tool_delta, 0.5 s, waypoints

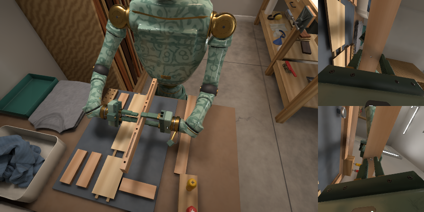R -125 604 389, 97 -1 -23, 11 -86 49, 18. L -83 603 381, -97 2 23, -2 -100 1, 50. Base. Camera 1569, -3 80 60, 100 3 0

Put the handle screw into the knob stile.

R499501463501500500500 L500501501500500500490
